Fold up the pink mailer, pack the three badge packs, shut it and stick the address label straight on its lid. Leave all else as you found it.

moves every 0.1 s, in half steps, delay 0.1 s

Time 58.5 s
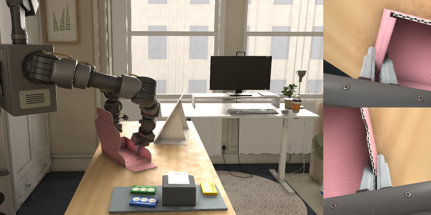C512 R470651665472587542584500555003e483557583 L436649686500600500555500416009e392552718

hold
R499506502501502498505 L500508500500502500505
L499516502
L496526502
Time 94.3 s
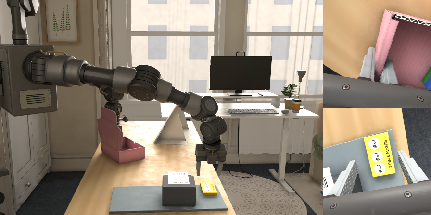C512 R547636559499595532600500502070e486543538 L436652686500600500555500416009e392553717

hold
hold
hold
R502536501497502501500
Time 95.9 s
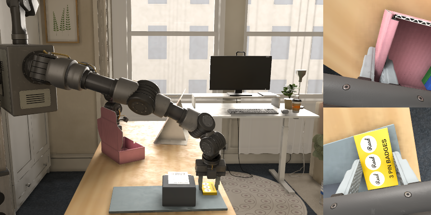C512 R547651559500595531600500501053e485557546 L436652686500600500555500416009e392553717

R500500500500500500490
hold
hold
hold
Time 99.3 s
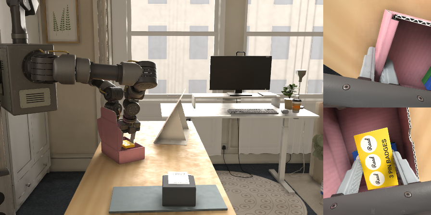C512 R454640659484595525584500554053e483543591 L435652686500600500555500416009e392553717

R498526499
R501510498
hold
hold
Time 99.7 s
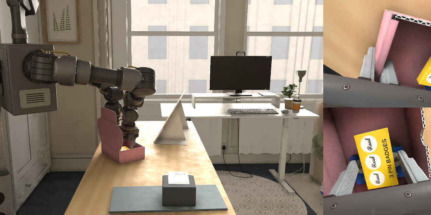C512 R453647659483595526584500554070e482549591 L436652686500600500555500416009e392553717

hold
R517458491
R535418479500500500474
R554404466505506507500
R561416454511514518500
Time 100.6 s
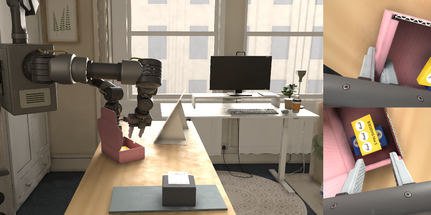C512 R469623645472587540591510541044e489538560 L435652686500600500555500416009e392553717

R503476423549506531500
R483488430555494525500
R468494435557488517500
R460498438558486512500
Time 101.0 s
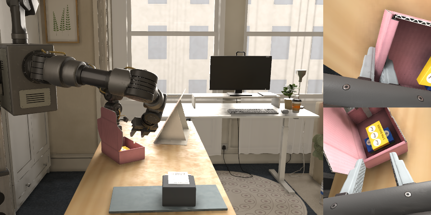C512 R470618629458562567590517540044e482545528 L436652686500600500555500416009e392553717

R445500436554486510500
R430502437545488510500e469526450
R419500460527492506500
R416498489
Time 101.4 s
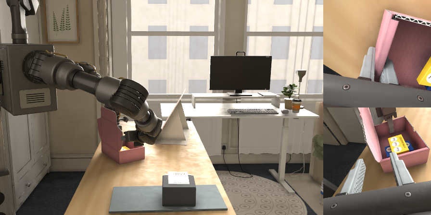C512 R459617616448531580585506553044e474552513 L436652686500600500555500416009e392553717

R430498525
R453500547502500501500
R492502553
R527502545
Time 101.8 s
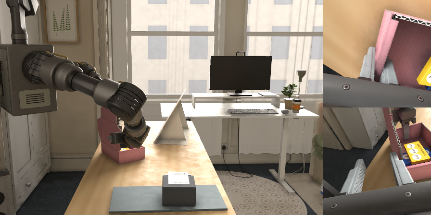C512 R445617619447527580584504554044e474555513 L435652686500600500555500416009e392553717

R535502548
R524502555
R504502562
R488500565
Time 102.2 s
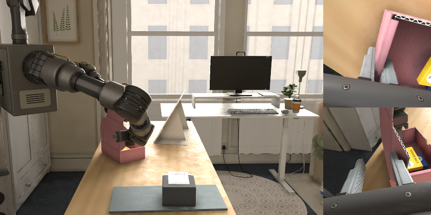C512 R451618629446526580584504555044e477558522 L436652687500600500556501417009e392553717

R467500562
R462500550500500500460e511514545
R470500531500500500460e508508530
R489498512500500500460
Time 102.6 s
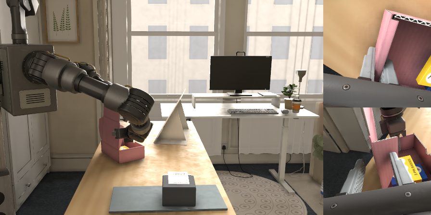C512 R448618640447526581584504554044e480562531 L435652687501600500555499416009e392553718

R497500501500500500462
hold
hold
hold
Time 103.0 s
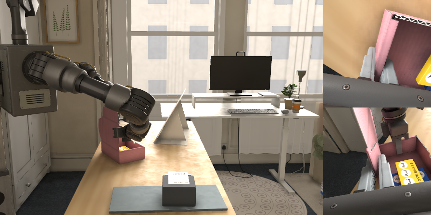C512 R445617642447526581584504554007e480562532 L435652686500600500555500417009e392553717

hold
L501500498499502502527
hold
hold
L499500502
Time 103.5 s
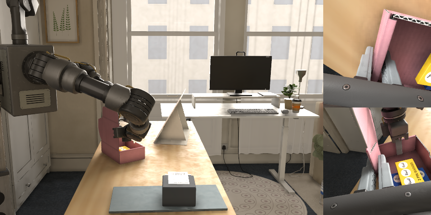C512 R445617642447526581584504554007e480562532 L436652686500600500555500416023e393553717

hold
hold
L501476503500500500508
L502432504
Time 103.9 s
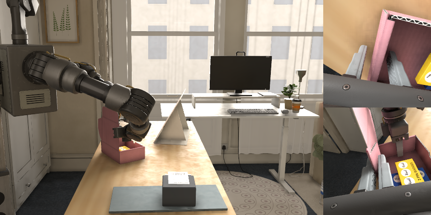C512 R445617642447526581584504554007e480562532 L435651686499600500555500416043e393553717

L505406507498510492500
L501412514494528483500
L496432519489544475500
L495454520487550470500
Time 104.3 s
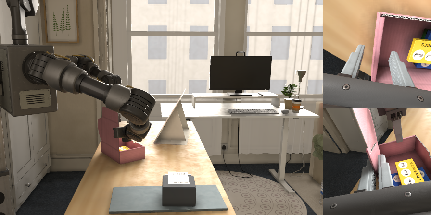C512 R445617642447526581584504554007e480562532 L436634688508600497543494410044e389542724

L495466520486554469500
L498470520487554467500
L498472520487554467500
L494474519487554467500
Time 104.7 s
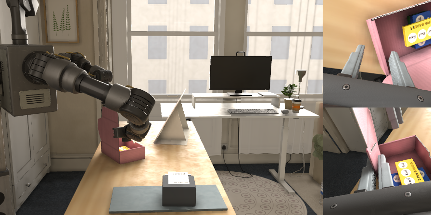C512 R445617642447526581584504554007e480562532 L436627692526595481503480402044e375539739

L492474518487554467500e420502546
L488474516486552464500e424506540
L485474514485550462500
L479476513482548460500
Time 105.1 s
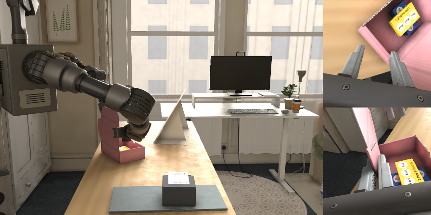C512 R445617642447526581584504554007e480562532 L434621696536584460461475411044e359540749

L470478508481544457500
L459480504479538453500
L446484497473532450500
L433490492470524448500
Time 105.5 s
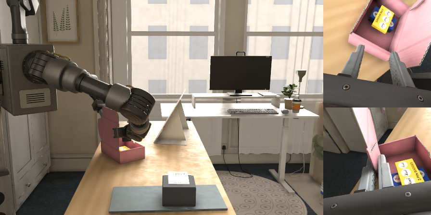C512 R445617642447526581584504554007e480562532 L427617697545564437430481431044e342545755

L423492481467518449500
L414492469468516452500
L419494451477512464500
L434496430488506481500
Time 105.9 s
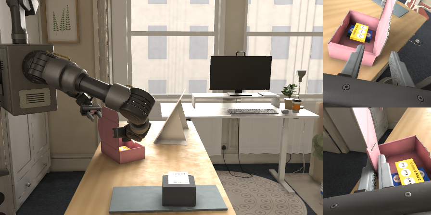C512 R445617642447526581584504554007e480562532 L411615693552532421417494444044e321557756

L470498420e490516497
L511500425
L540500454
L552502493
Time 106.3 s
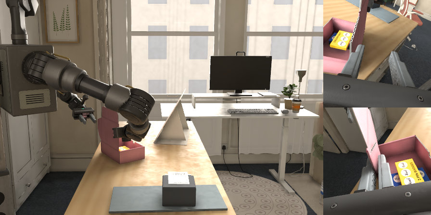C512 R445617642447526581584504554007e480562532 L407614678552526419416497445044e317561755

L557502514
L557502510
L559500490
L558500471
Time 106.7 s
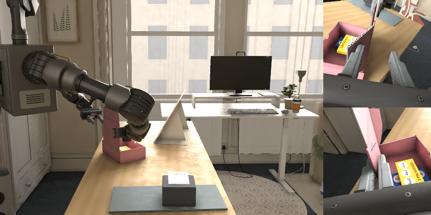C512 R446617642449526582585504552007e480562531 L418615679552526419416496445044e326563754

L551500455
L539500448
L524500454500500500460
L510500474500500500460
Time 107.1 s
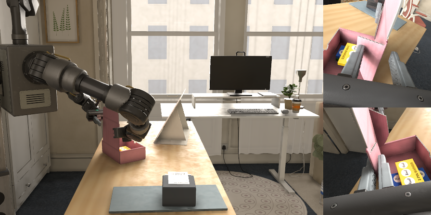C512 R446617642447526581584504553007e480562531 L427615671552526419416496445044e337567751

L501500491500500500460
L498500499500500500464
R499500502
hold
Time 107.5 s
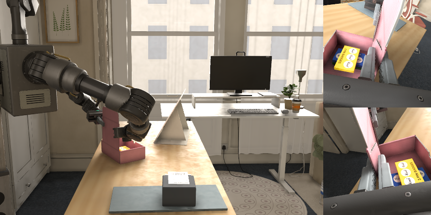C512 R446617642447526581584504554007e480562532 L428615669552526419416496445009e339568750

hold
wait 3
R498500499498496499524
hold
hold
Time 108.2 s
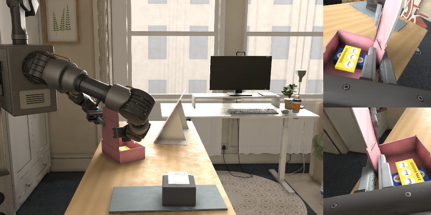C512 R445617642448526581585504553007e480562532 L428615669553526419417496444007e338568750

hold
R499500502500498500500
hold
R508478507500500500540
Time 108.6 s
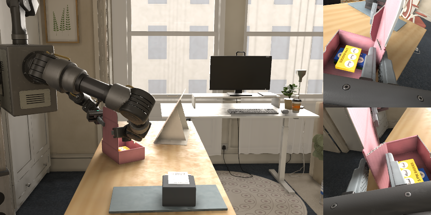C512 R445617642447527581584504554031e480562532 L428615669552526419416496445006e339568750

R523438516500500500540
R524404526497500498515
R510392531491502495500
R487414543480508486500
